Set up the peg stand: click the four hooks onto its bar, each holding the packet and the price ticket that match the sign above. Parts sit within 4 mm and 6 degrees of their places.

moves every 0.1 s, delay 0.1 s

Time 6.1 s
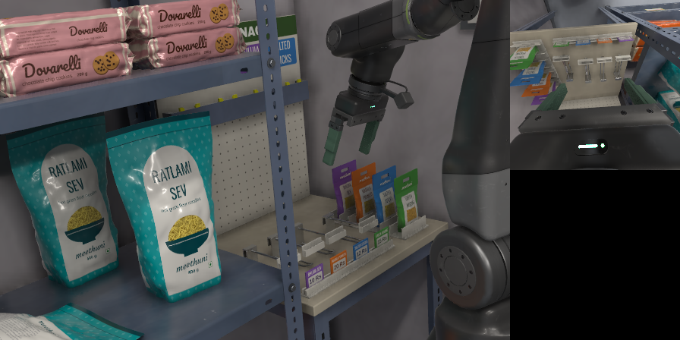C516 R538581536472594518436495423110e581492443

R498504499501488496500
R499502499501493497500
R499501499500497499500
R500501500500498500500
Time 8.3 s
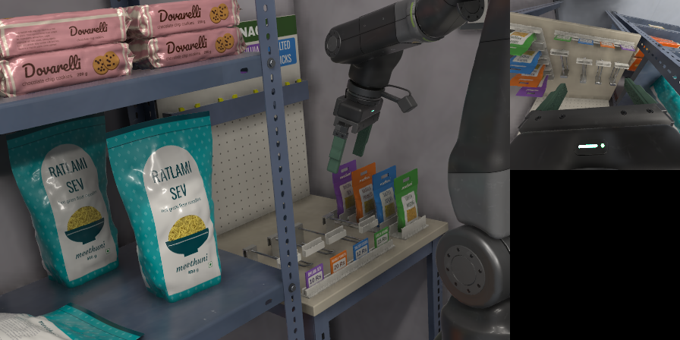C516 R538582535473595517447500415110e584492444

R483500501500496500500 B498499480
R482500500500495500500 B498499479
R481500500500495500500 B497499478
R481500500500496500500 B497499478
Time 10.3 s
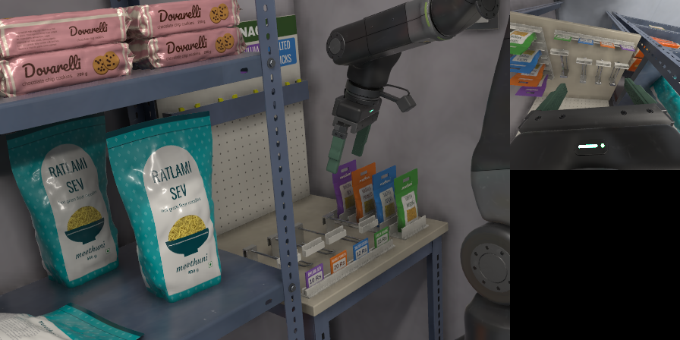C516 R538582536473595517447500415110e592492449

R484500494500496500500 B497500480
R484500495500496500500 B498499481
R486500495500496500500 B498499482
R488500495500496500500 B498499483
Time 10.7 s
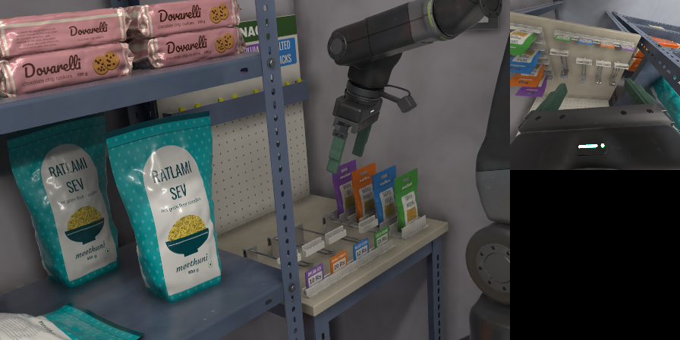C516 R538582535473595517447500415110e593492449

R488499495500497500500 B498499484
R488499496500497501500 B499499486
R490500496 B499500487
R491500496500498500500 B499500488
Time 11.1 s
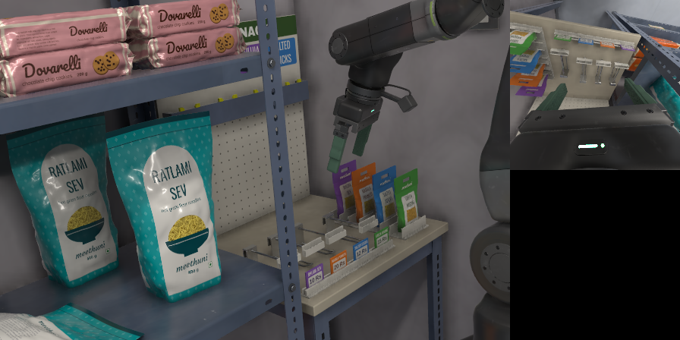C516 R538582536472594517447500415110e594492449

R492500496500498500500 B499500490
R494500497500498500500 B499499491
R495500498500498500500 B499499492
R496500498 B499500494
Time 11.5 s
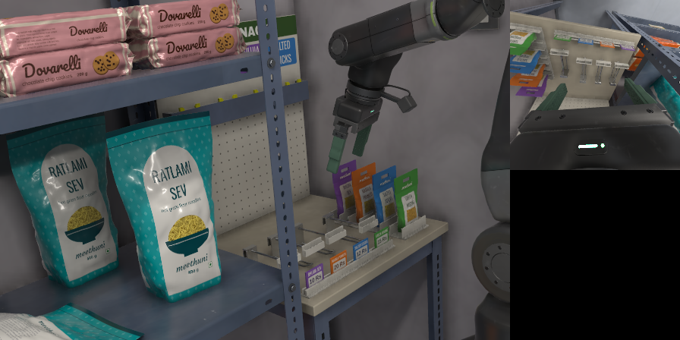C516 R538582536473595517447500415110e595492450

R497500498500499500500 B499500496
R498500499 B500500497
R499500500
hold
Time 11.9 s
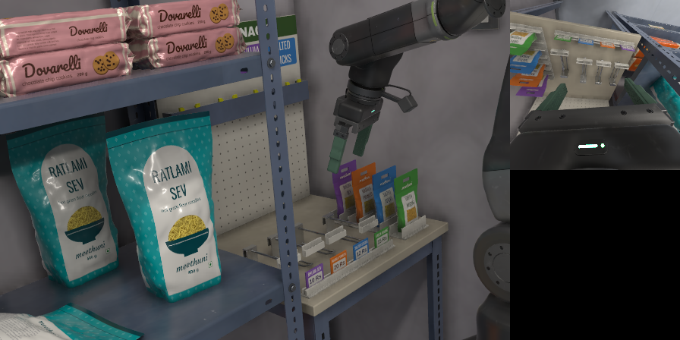C516 R538582536473595517447500415110e595492450

hold
R489509500499502502500
R477519501498504504500
R466528502497506506500
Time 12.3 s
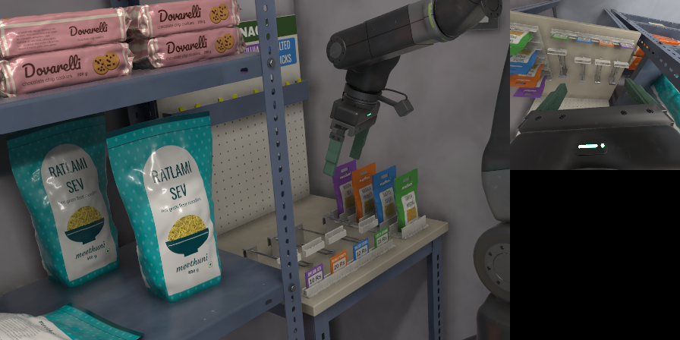C516 R533586536470594517445498417110e592492453

R461532502497507507500
R458534502497507507500
R458534502497507507460
R458534503497507508460
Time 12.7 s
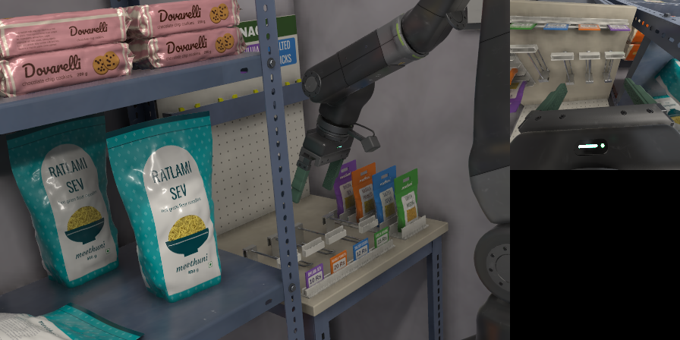C516 R515601537463592516437488423110e580493465

R459534503497507508460
R460534503497507508500
R463533503497506507460
R472529503498504505466
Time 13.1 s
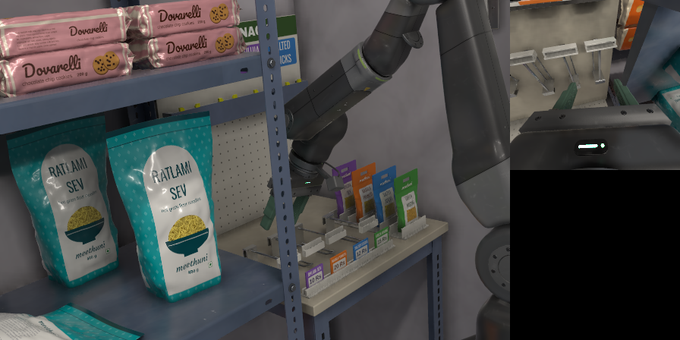C516 R498616538455588516431478431070e564498476

R481523503
R490513502
hold
hold
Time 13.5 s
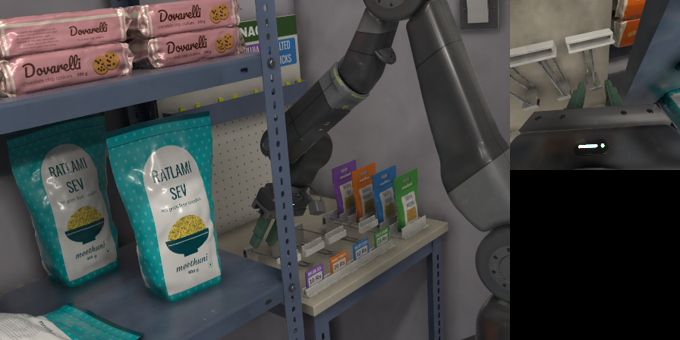C516 R493623539454587516431476432036e557501481

R501499500
hold
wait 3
R501499499
R502498499
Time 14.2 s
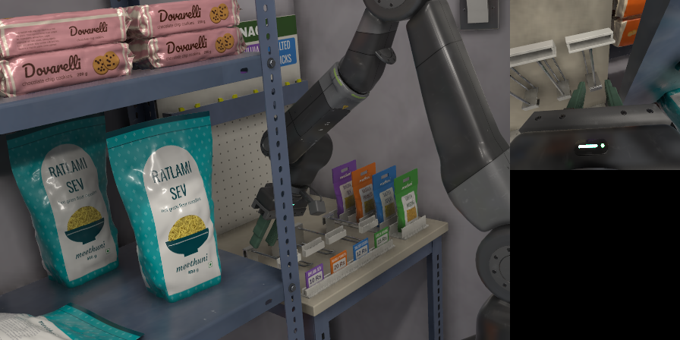C516 R493623539454587516431476432036e557501481

hold
hold
hold
R496509501
R492519503499501500500
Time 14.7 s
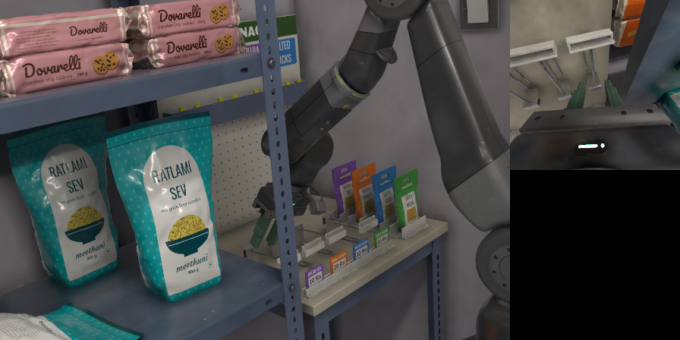C516 R493624540454587516431476432036e556502482

R490521504
R492516503
R496508501
hold
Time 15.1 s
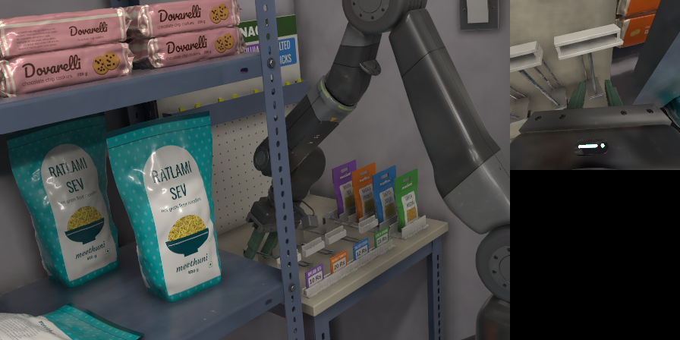C516 R489631541454588516430475433036e550506486

hold
R501499500500500500464
hold
hold
R501499499
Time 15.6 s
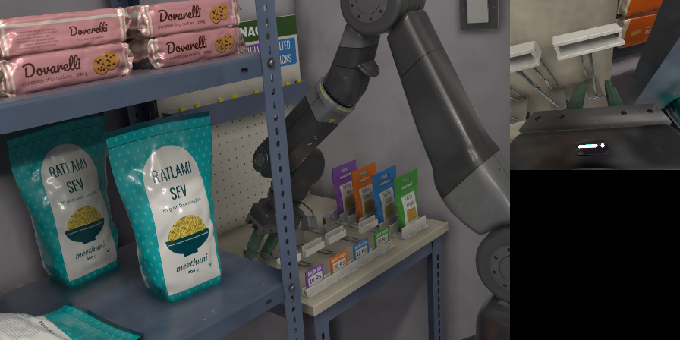C516 R489631541454588516430475433017e550506486

hold
hold
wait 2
R500486500500500500508
R499471502
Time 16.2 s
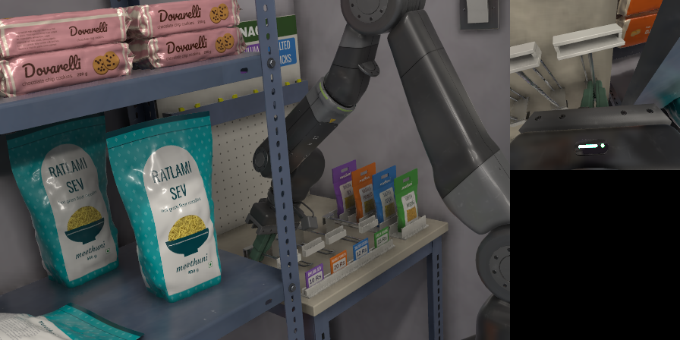C516 R489629541454588516430475433004e551505485

R496460506
R492456512
R489454516
R487454518500499500508
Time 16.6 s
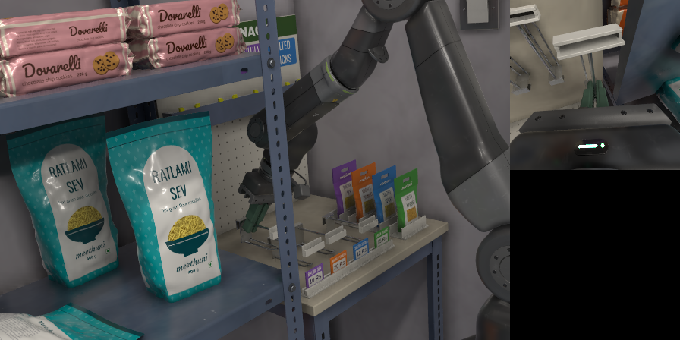C516 R485611546454588515430475433004e558501480

R487454519
R487455519
R487455519
R486454519
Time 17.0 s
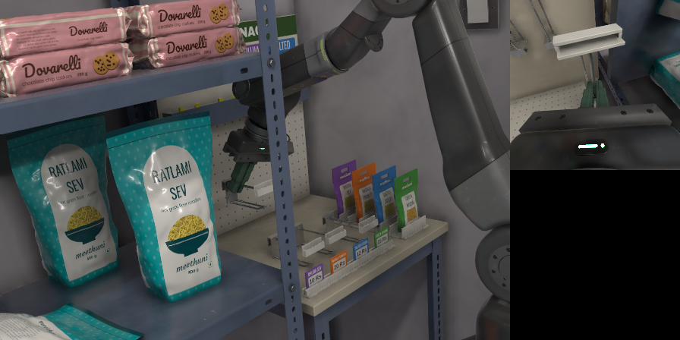C516 R479592554454588515431475432004e560500480

R487454519501500501500
R487455519
R487455518
R487454518
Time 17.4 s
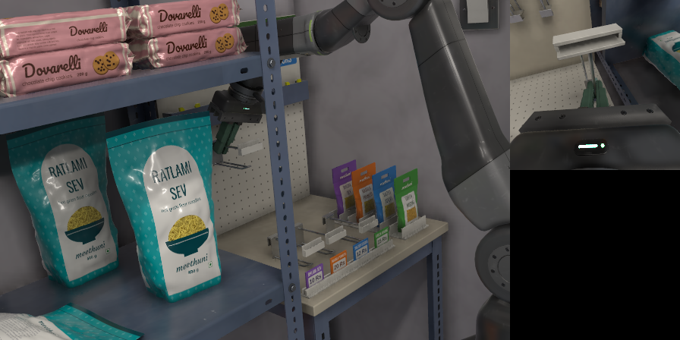C516 R473572563454587516431476432004e558501483

R487454518
R487457518
R487468517
R487480515
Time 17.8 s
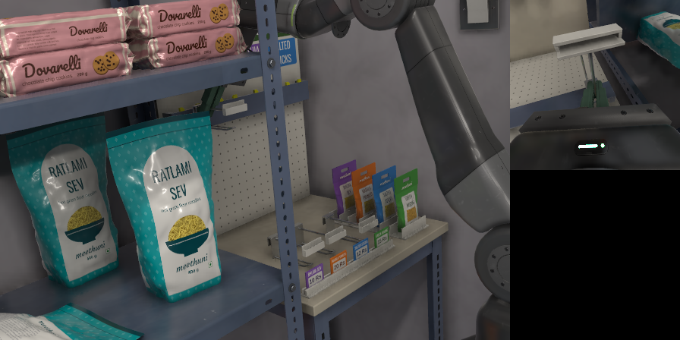C516 R467555571454587516431476432004e552506489

R492490510
R498495504
hold
R501499499
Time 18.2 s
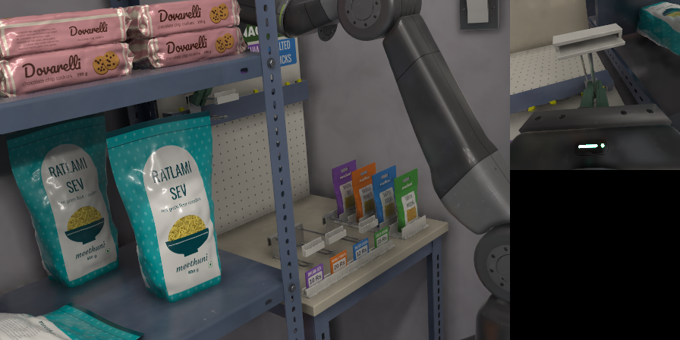C516 R465552574454587516431476432004e550508491

hold
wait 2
R497500503500500500490
R494502507
R494504508
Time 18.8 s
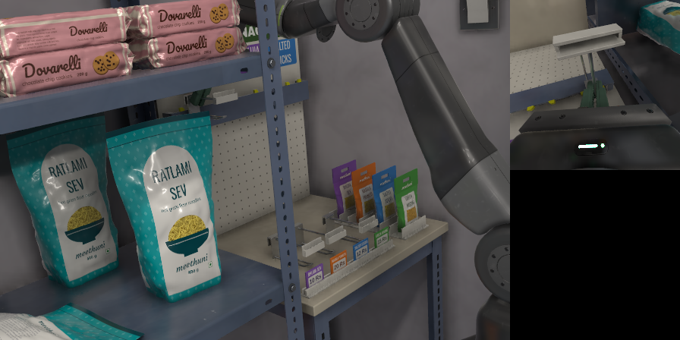C516 R463553575454587516431476432004e548509493

R496503506
R498506502
R500510501
R500513501
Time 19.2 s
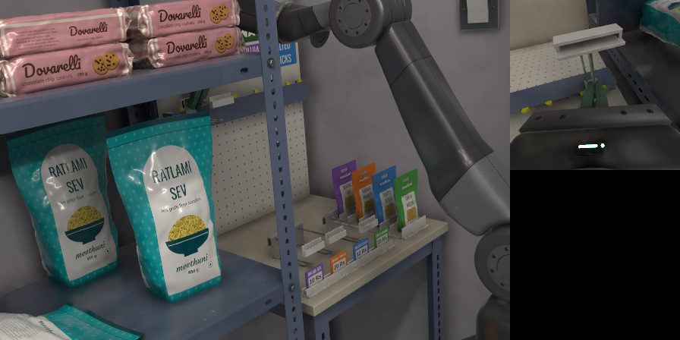C516 R462556577454587516431476432004e546511494

R500513501
R499514501
R498515502
R497514503
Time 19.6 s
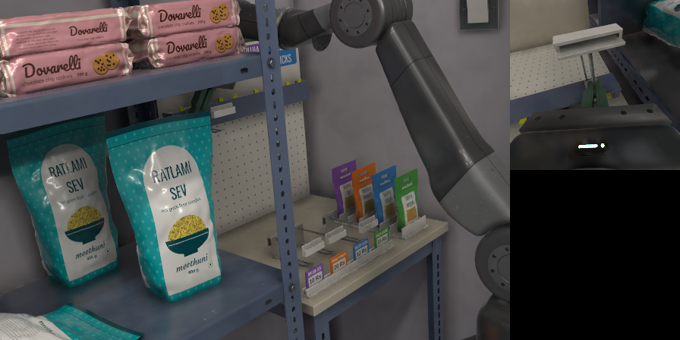C516 R462560577453587516431475432004e547511494

R496517504
R495518504500500499500
hold
hold
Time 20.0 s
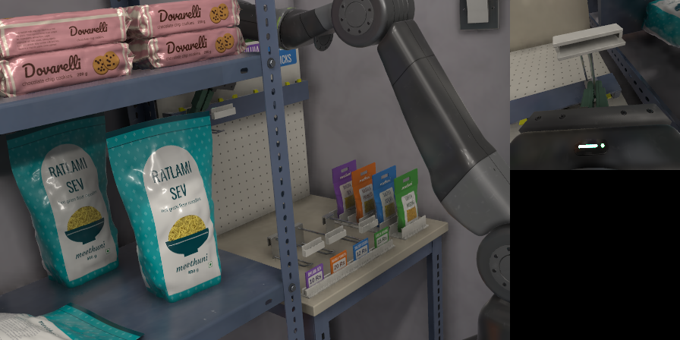C516 R462560577453587517431476432004e547511494

R497511503
R498505501
R499501500
R500497499
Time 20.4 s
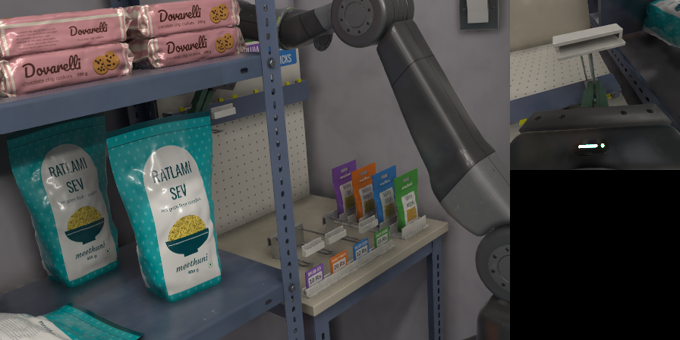C516 R462560577454587516431476432004e547510494

hold
R500496500
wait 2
R500498500500500500533
R501499500
hold
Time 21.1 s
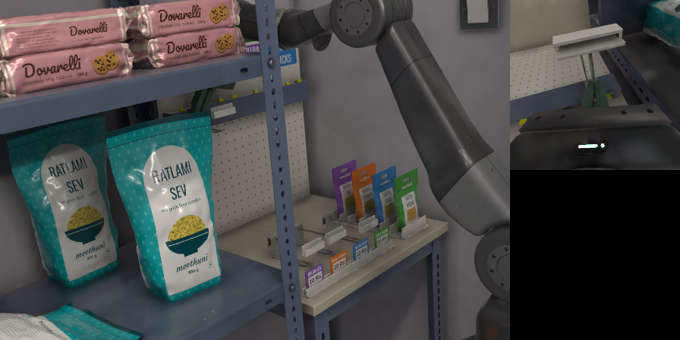C516 R462560577454587516431476432004e547510494

hold
hold
hold
hold
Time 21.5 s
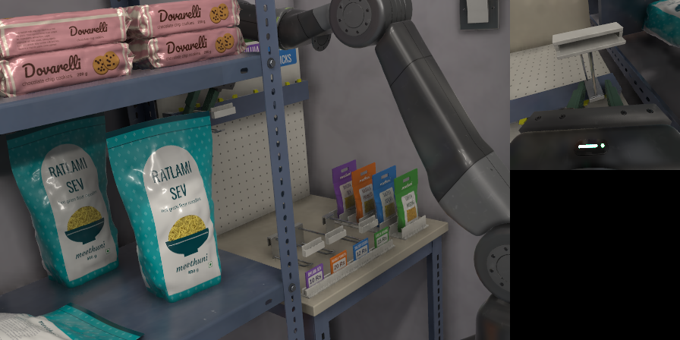C516 R462560577454587516431476432037e547510494

hold
R507488497
R515478496
R528476501501500500500
R539482509502500499500
R547488513502500498500
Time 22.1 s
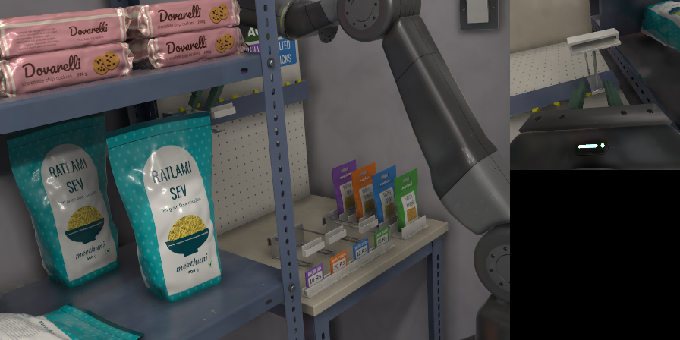C516 R470553577454587517431477432037e553506492

R549494513502500497500
R547508506503500497500
R541523497503500497500
R529535486503500497500
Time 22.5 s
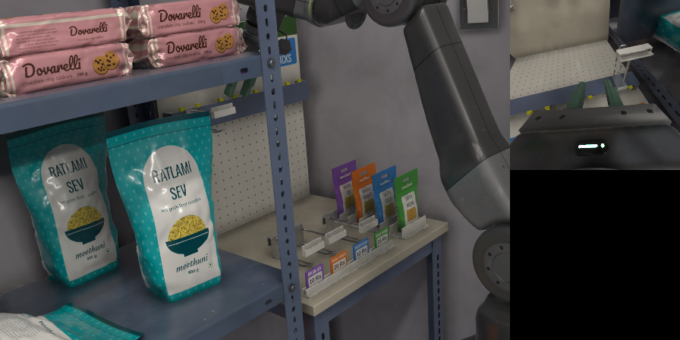C516 R490554581458588520430482431037e563501488

R517543479503500496500
R511546476503500497500
R510545476503500497500
R511545476502501497500
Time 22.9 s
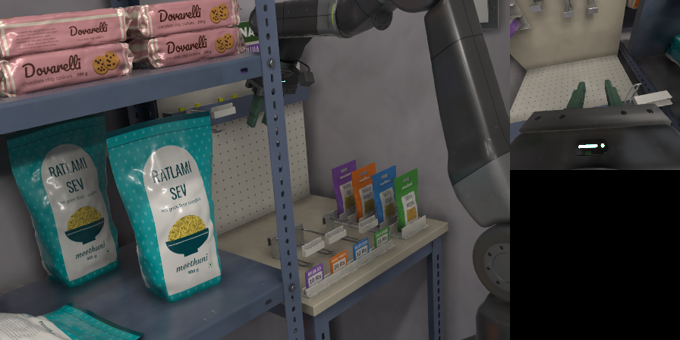C516 R498572572461589524429488430037e568498480

R510545476502501497500
R511546476503500498500
R511545476503500498500
R511545476502500497500
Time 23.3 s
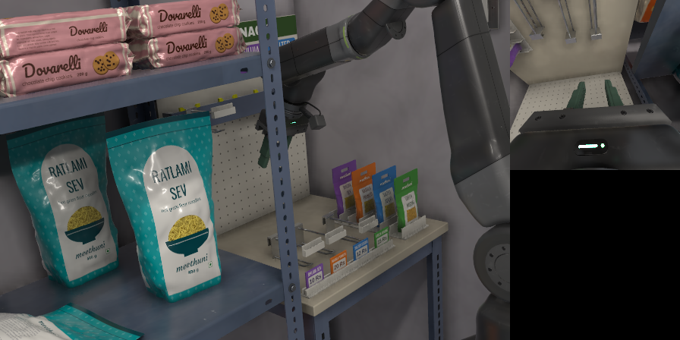C516 R502592562465589528428493430037e568497477

R510545476502500497500
R509545478502500498500
R507543481502500498500
R503537490
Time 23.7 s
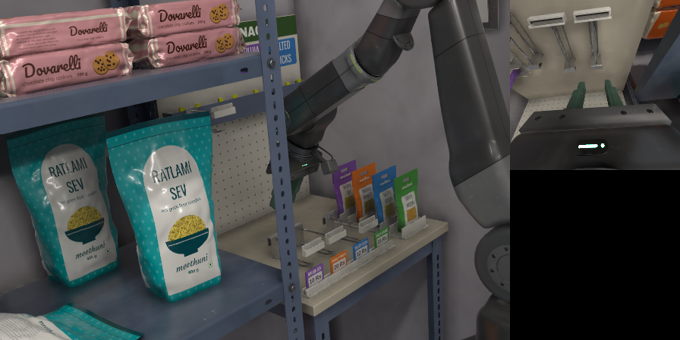C516 R506612553468590530428498430037e563499478

R498528498
R498516502
R499506501
R500500500501500500500
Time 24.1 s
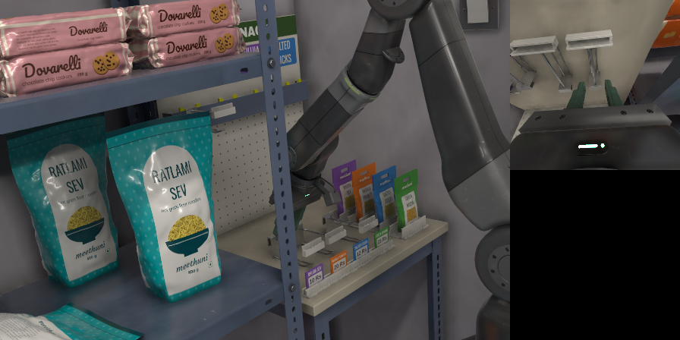C516 R505623552469590531428499430037e558501482

hold
hold
hold
R498509503
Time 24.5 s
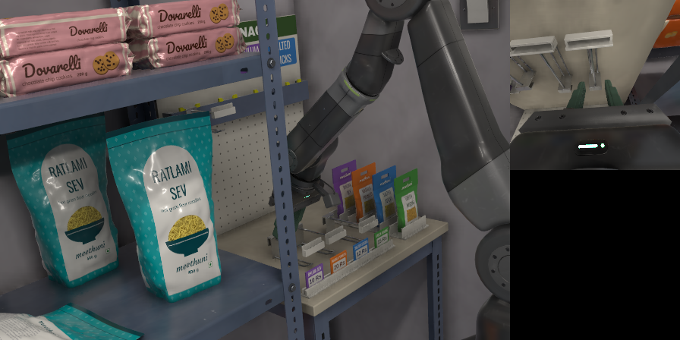C516 R505623552469590532428500430037e558501482

R495519506500499500500
R494522507
R495517506
R497509503
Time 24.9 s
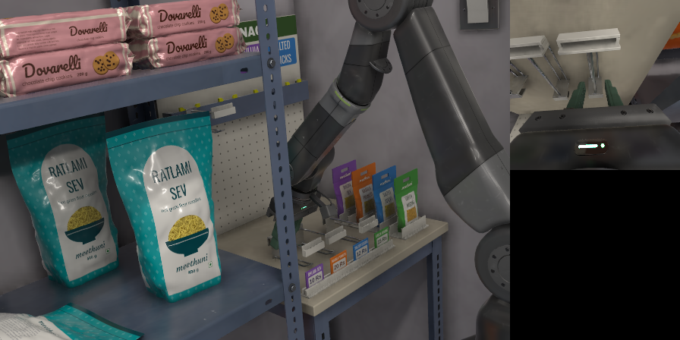C516 R503631554469590531429500430037e552506488

hold
hold
R501499500500500500464
hold
hold
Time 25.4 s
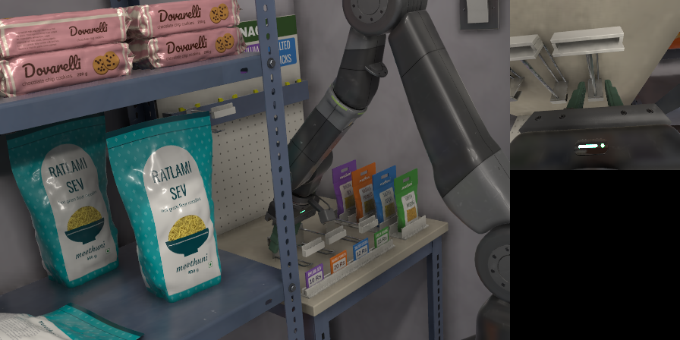C516 R502632555469590531429500430037e551506489

hold
hold
hold
hold
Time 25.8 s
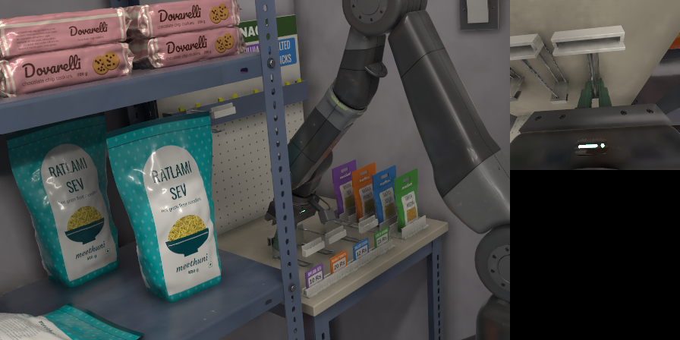C516 R502632555469590531429500430004e551506489

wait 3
R500485500500500500508
R500470503
R500459510
R500457519
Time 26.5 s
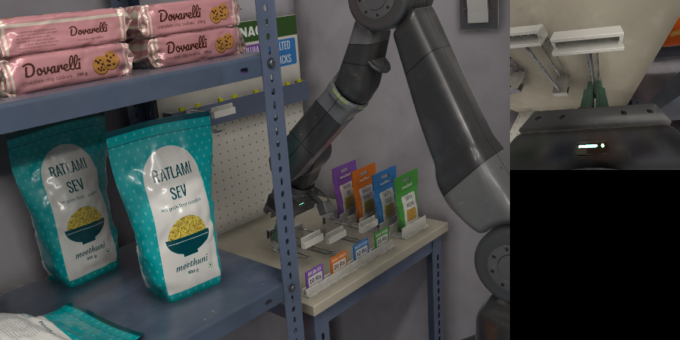C516 R502623556469590531429500430004e557503485

R499456526
R499456529500500500508
R498456528
R497456528
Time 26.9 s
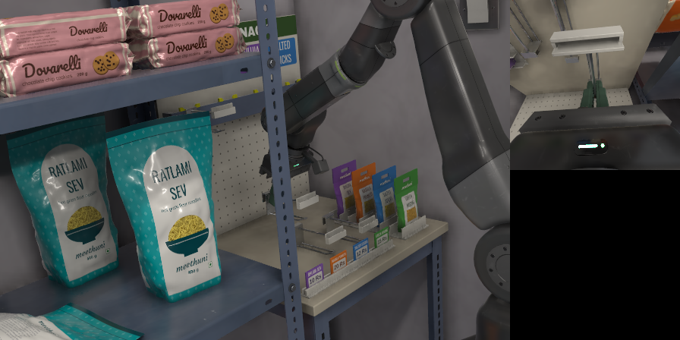C516 R502605567469590531429500430004e562501484

R495455527
R494455525
R491454523
R489454521
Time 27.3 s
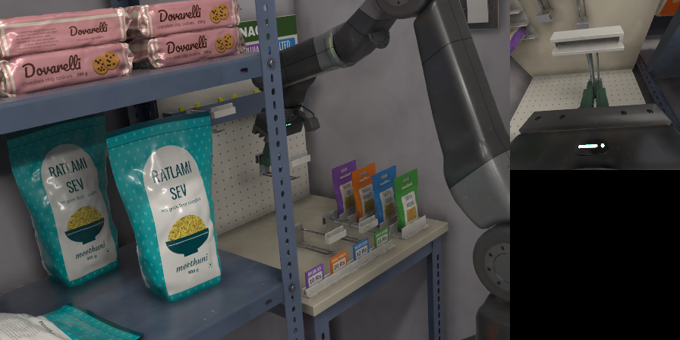C516 R499585579469590531429500430004e562501486

R487453519
R485453517
R484454517
R484456516
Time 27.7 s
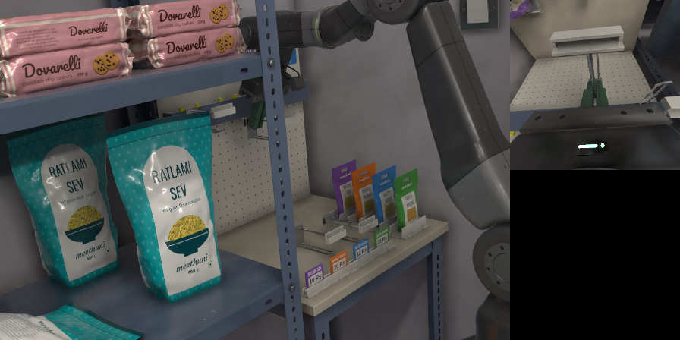C516 R493565587469590531429500430004e558504491

R485467516500501501500
R486479514
R491490509500500500500
R497495503
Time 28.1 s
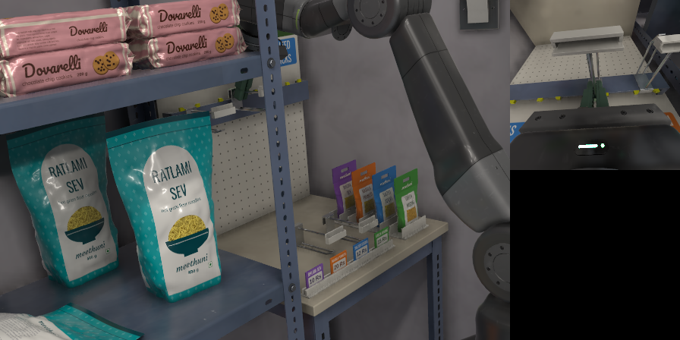C516 R486553594469590531428500430004e553509497

hold
hold
hold
R497501503500500500490
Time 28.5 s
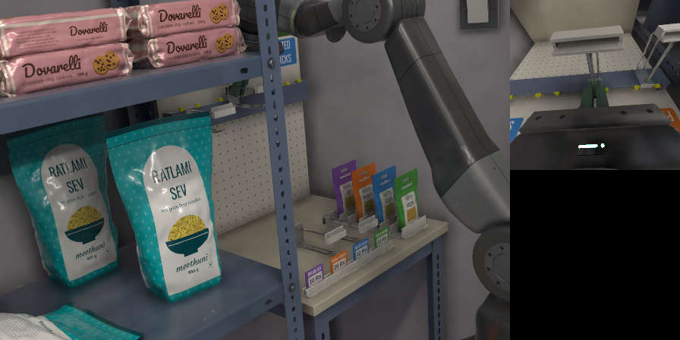C516 R486553595469590531428500430004e552510498

R494502507501500500500
R493504507
R496504505
R498506502
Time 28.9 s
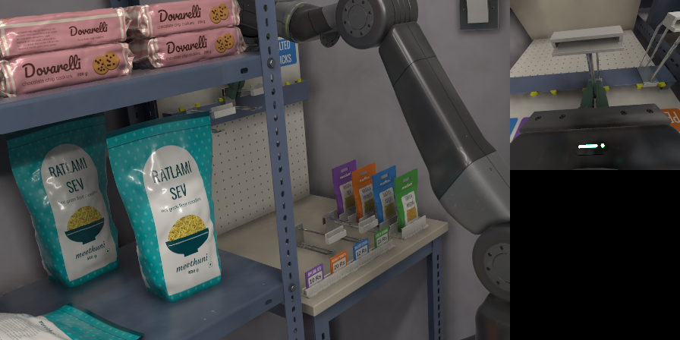C516 R483554597470590532429500430004e550512500

R500510500
R500513500
R501513500
R500514501
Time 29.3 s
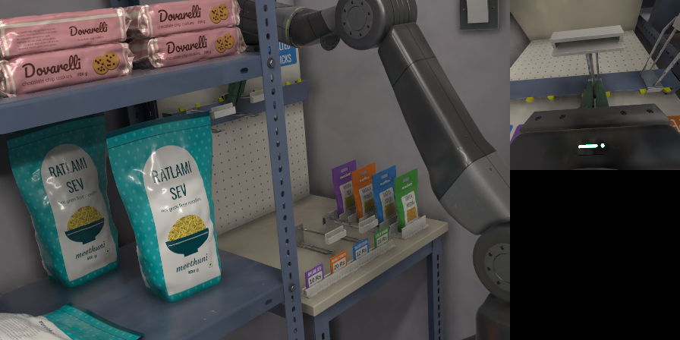C516 R483559598469590532428500430004e550512500

R498514502
R497515503
R496519504
R496519504
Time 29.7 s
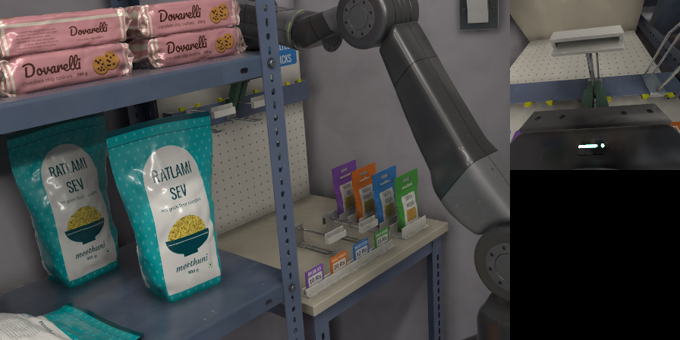C516 R483561598469589533428501430004e550512500

hold
R498512503
R499506501
R500501500
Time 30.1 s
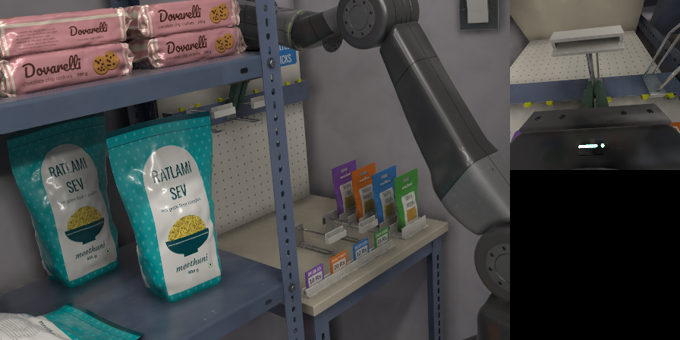C516 R483561598469589533428501430004e550512500

R501497499
R501496499
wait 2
R501498499500500500533
R501499500
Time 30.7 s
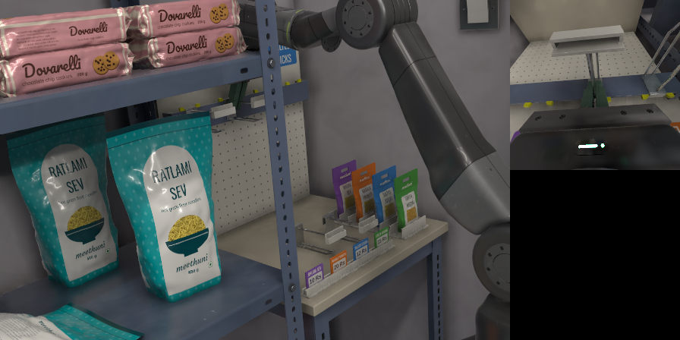C516 R483561597469590532428500430004e550512500

hold
hold
hold
hold
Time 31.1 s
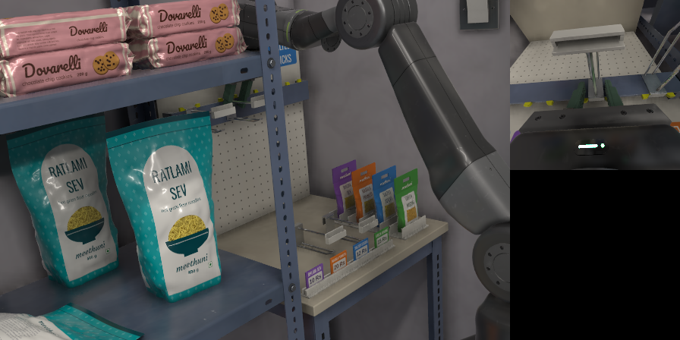C516 R483561598469590532428500430037e550512500

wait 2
R505488495
R510477490
R520470481
R527472475
R533474470
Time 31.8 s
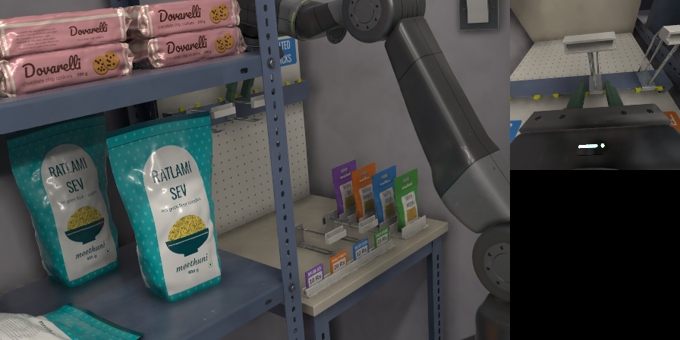C516 R489551592469590532428500430037e557506493

R536482468500500500500
R535500469501500501500
R530520473
R522537480
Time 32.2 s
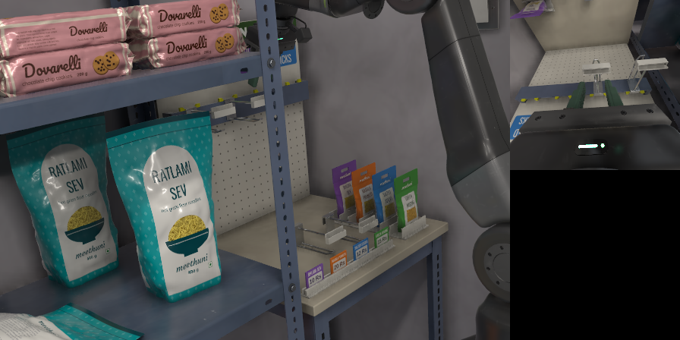C516 R503548579468589533428500430037e570497479

R516546485500500500500
R513550488
R512550489500500501500
R512550489
